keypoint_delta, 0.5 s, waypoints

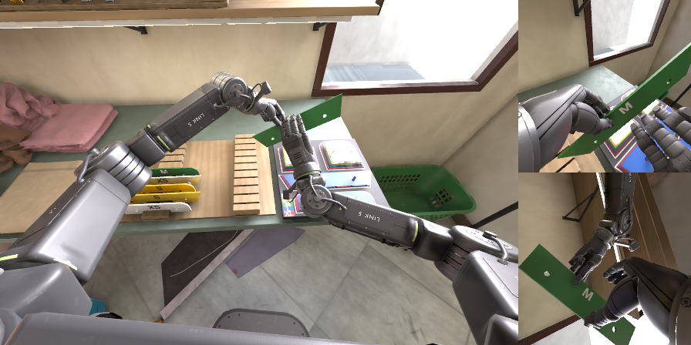R 98 366 433, 22 17 96, -59 -76 27, 69, tips 13 -2 105, 18 80 105, 4 80 105, -10 81 102, -23 80 90. L 68 386 492, 59 76 -27, -28 -12 -95, 0, tips 13 -35 104, 20 -46 105, 5 -46 105, -9 -35 47, -18 -35 43. Base. Head 4 51. Camera 582, 0 78 63, 100 0 0

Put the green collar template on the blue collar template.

R502505522489510498502512499t501501500i500499500m500500500r500499500l500501499 L499500500499500496501501505t502483493i498508497m499510495r500499500l500500500 B500500500 E501500
